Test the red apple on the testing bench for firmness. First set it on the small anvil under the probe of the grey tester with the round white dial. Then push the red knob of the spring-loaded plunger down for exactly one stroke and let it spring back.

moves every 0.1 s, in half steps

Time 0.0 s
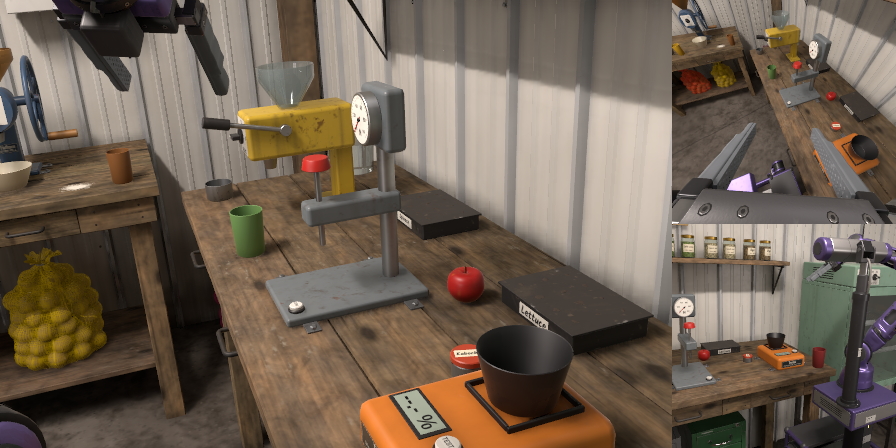C520 R461519405502563577599510489080e389512312

hold
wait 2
R504502501
R507504500499500502500e512498497
R510504500498498503500e519498494
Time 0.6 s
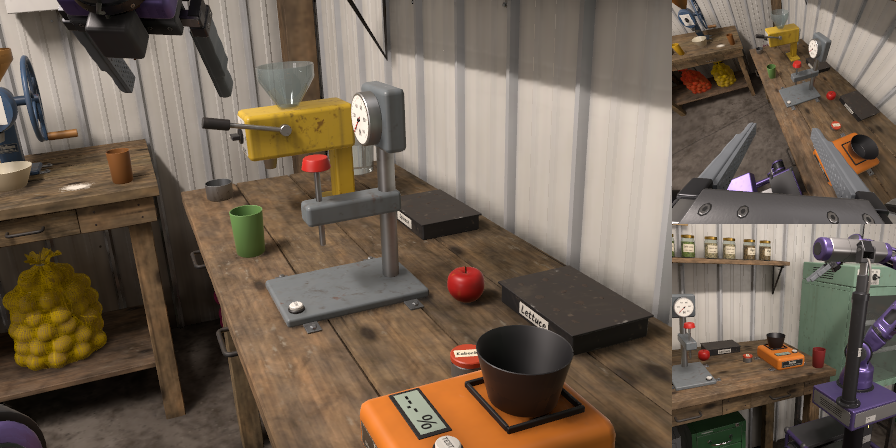C520 R462519405502564577599510489080e390512312

R513504499e524496495
R516506502499498504500e524496495
R518508503499498504500e528494496
R522512504496498505500e532494496
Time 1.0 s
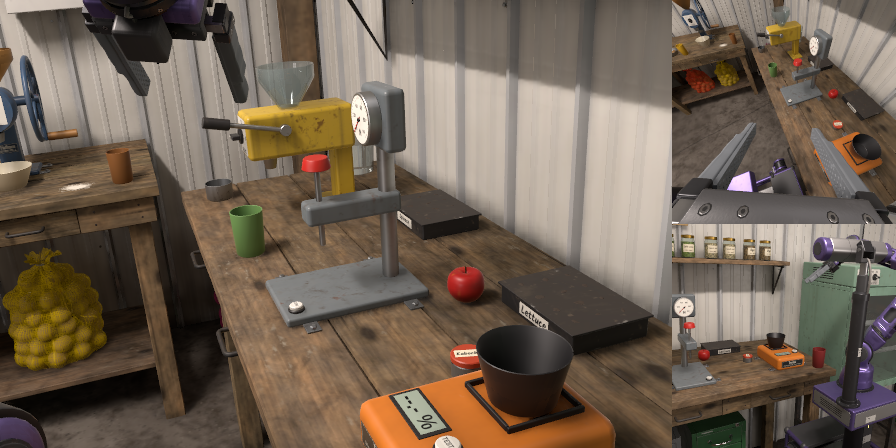C520 R466521406499565576599513491080e396511311

R524514505496498505500e537492497
R525516506495498506500e540492497
R527518507494498505500e543492499
R529520511494498505500e545494503
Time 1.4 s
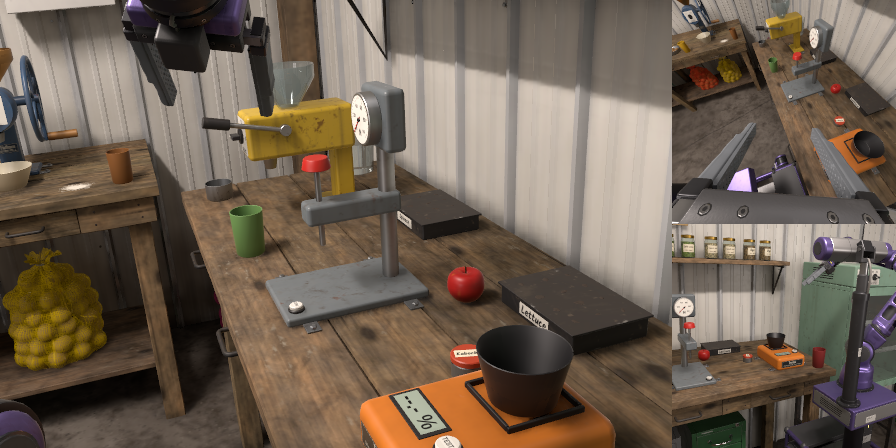C520 R470524407495567574598516492080e405509310

R532522514494498505500e548492505
R531524515491498506500e551492508
R531530518489498505500e553490512
R534532522489498505500e553492516
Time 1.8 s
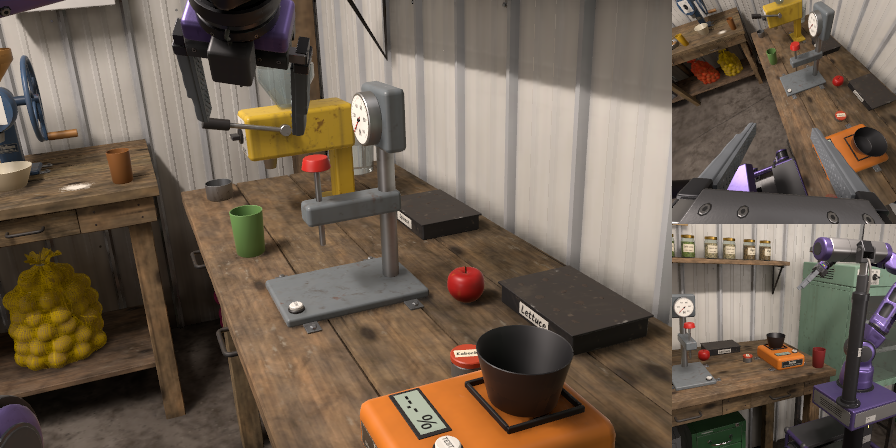C520 R478530411491572568598520492080e416507312

R534534525489498505500e555490520
R533536526488498503500e554490524
R532538528484498501500e553490529
R532542531484498501500e553490536
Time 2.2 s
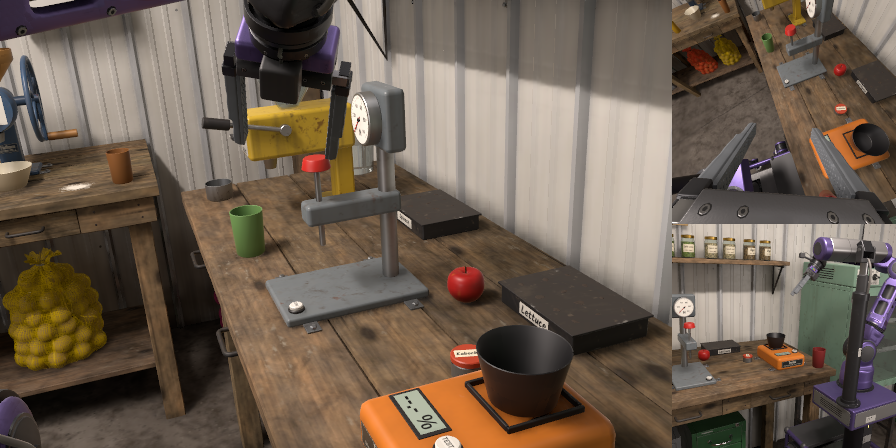C520 R485538417488579560597521492080e428505317

R531542532483498500500e551490539
R530542534481498499500e547490544
R527542537481498496500e542490548
R525540538482498494500e538490550
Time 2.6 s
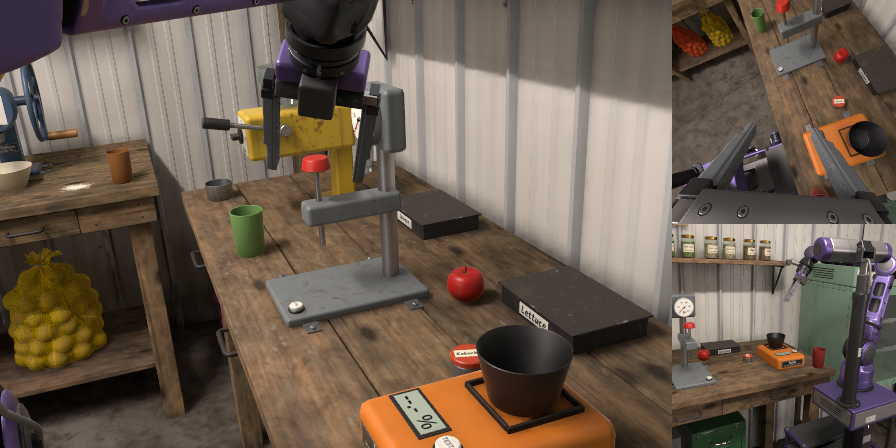C520 R491547424488586549598519491080e438503327

R523536536481498491500e531490552
R522534538480498490500e526492556
R518532540481498489500e519490559
R515526541482498487500e508488563
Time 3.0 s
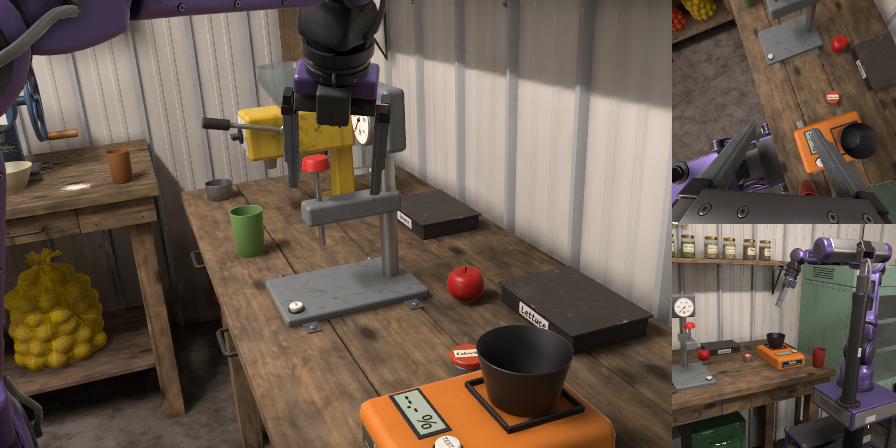C520 R495554433494593536599510491080e444501339

R502512541485498489500e485482571
R481490536497500500500e453476567
R470470525513504512500e433476551
R473462520524506518500e435482539
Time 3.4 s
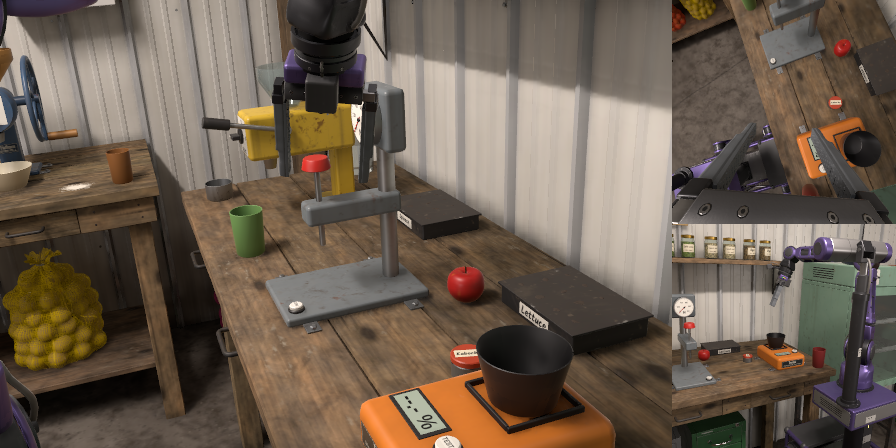C520 R491551440491592538599513490080e436496352

R482462524531508518500e445488534
R493460530534508515500e453492537
R507458535536510511500e460494545
R519460541536510504500e467498548
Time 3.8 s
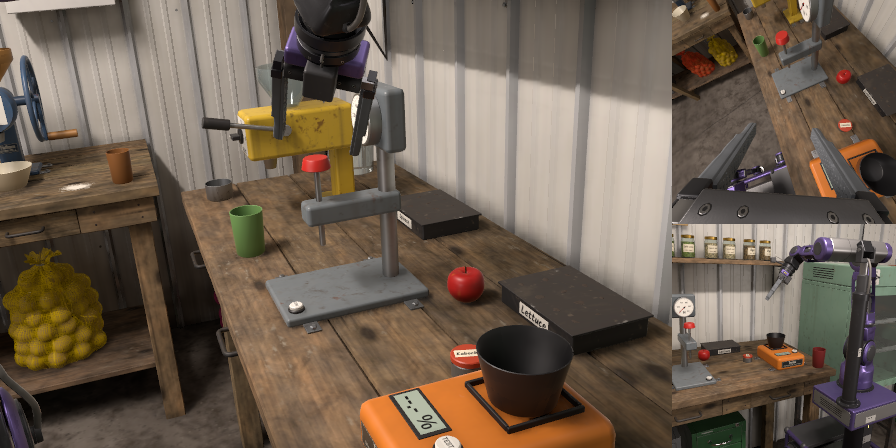C520 R491543447486579560596525489080e425494361

R531470545533512499500e477500548
R540484547526514494500
R549500548521516491500e497504545
R547514547514514491500e503506537
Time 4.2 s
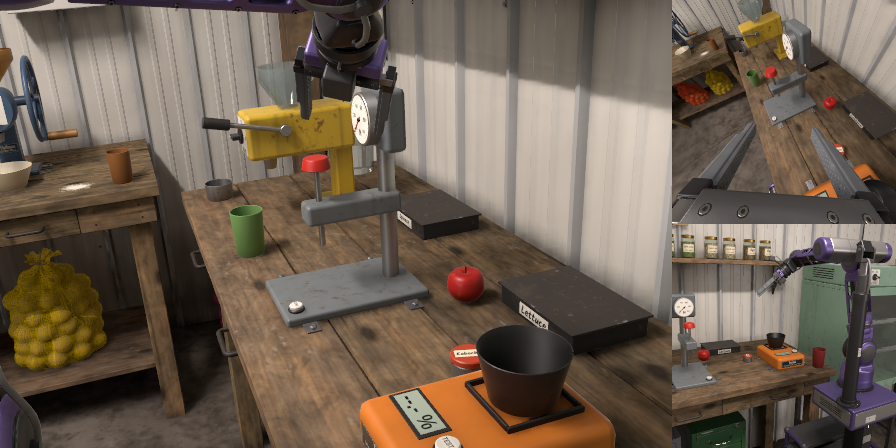C520 R499541457496567574596523484080e422495372

R547524544508514489500e509506531
R545536543505516489500e510506527
R542542541503516490500e512506524
R542544533501514491500e517506520
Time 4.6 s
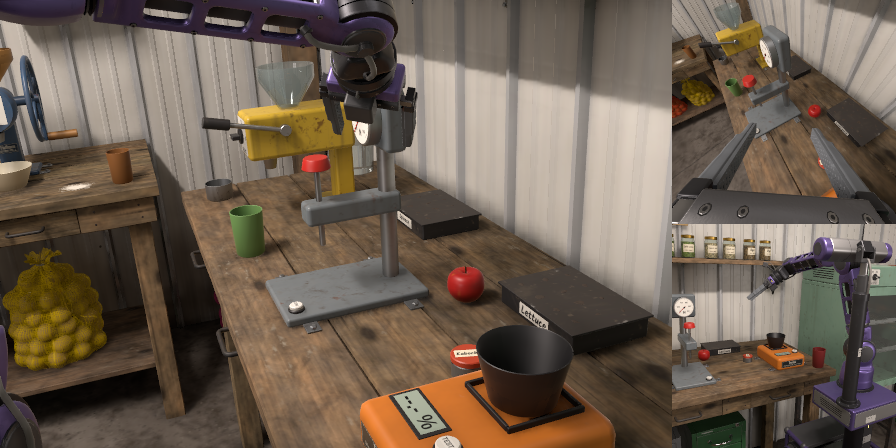C520 R509550466508565576595517475080e424496378

R542544528500514493500e520506520
R540544524499514494500e520506517
R536542521501514496500e519506514
R534542518501514496500e521506513
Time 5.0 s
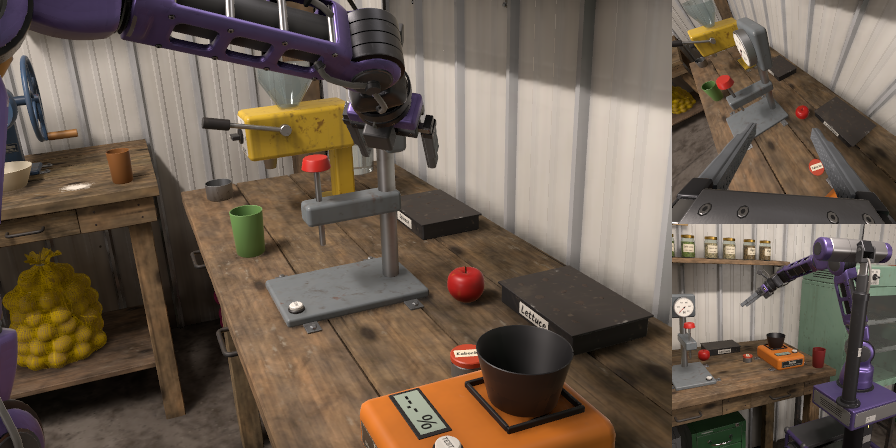C520 R518560470518564574593514465080e429498383

R532542514501512496500e519506511
R530538510500510497500e520506510
R527536507500510497500e520506507
R524532505501510498500e516506505
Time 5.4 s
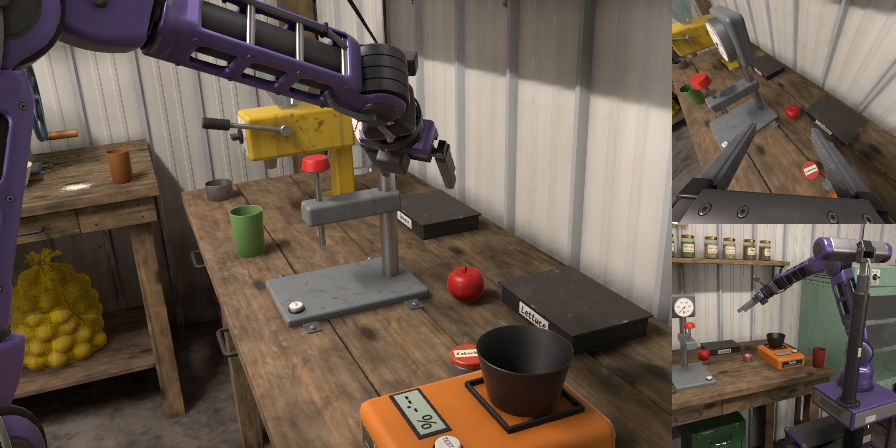C520 R524568473525564573590512458080e433499385

R522532504500510500500e516506505
R520528503500508500500e516504505
R516522502500508500500e513504502
R513520499500506500500e512504501
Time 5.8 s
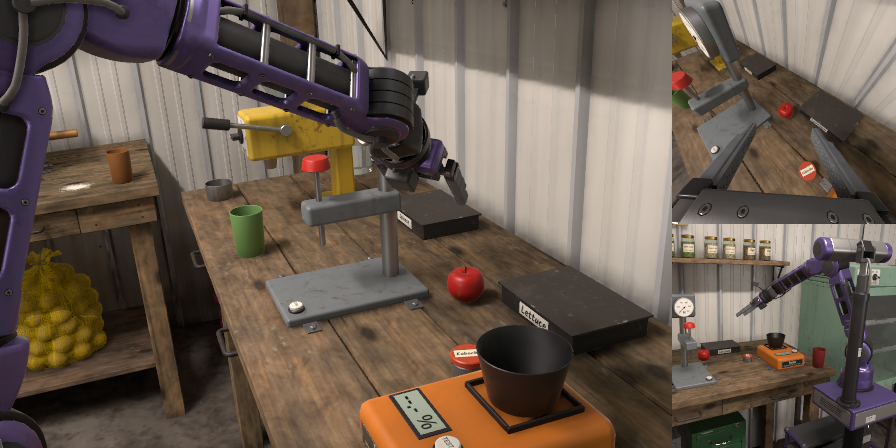C520 R528574473530564571587513452080e437500386

R510518500498504499500e510504500
R510512500500504500500e507502500
R507508500500504500500e506500499
R504506501
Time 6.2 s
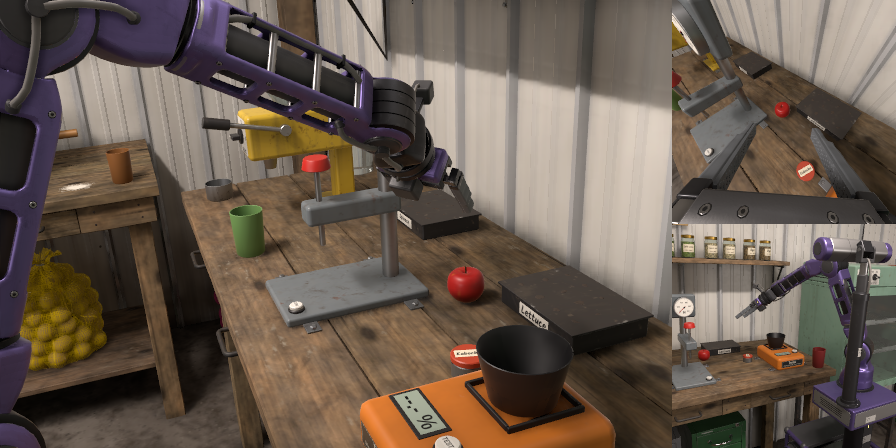C520 R530576473532564570586512450080e439501386

hold
hold
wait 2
R504502508501502498500
R513508527502504494500
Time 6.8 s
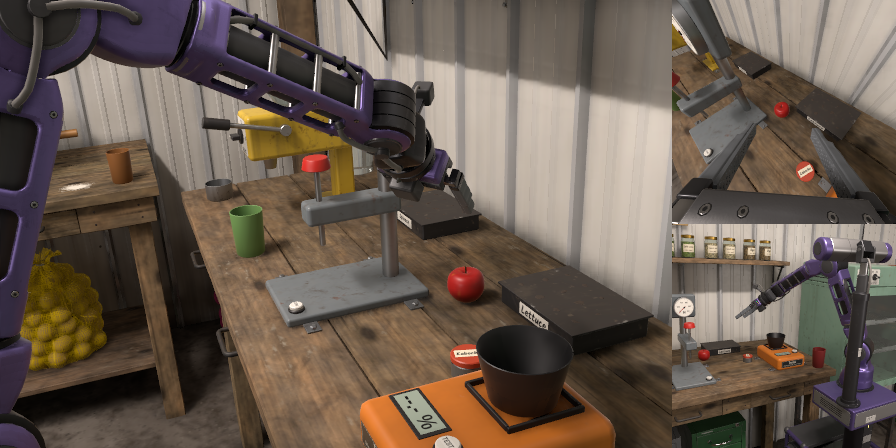C520 R530577473532563570585512450080e439501386

R522516551500508490500
R530526574501512488500e528526543
R532538592503514485500e538534550
R534550596503520485500e542544558
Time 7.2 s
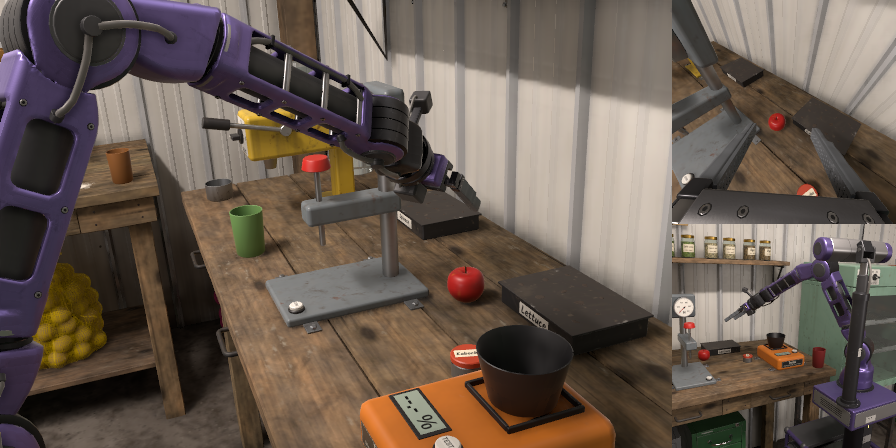C520 R536582488543559568582506443080e445506395

R528562597502524487500e543552563
R520574591501528491500e545560565
R512586575500532497500e544566562
R503588557497532500500e542566555
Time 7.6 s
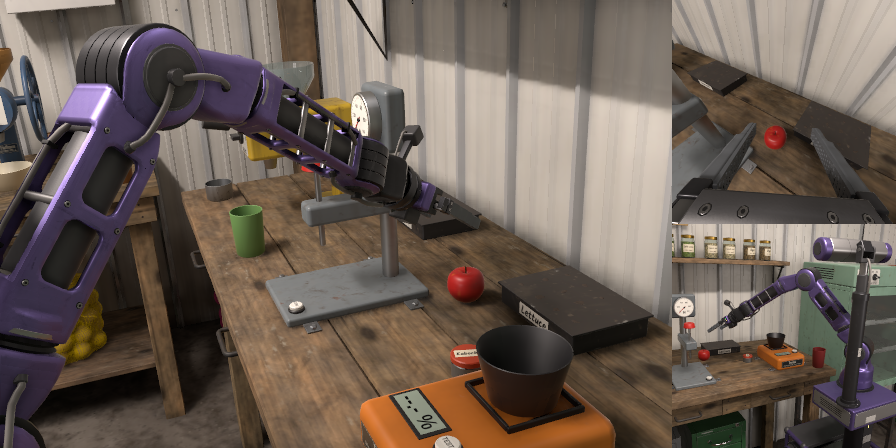C520 R540596505557556560572501430080e454519409

R496592539494530505500e537564547
R491584523494528508500e528558540
R485572511494524508500e520548530
R485554504494516508500
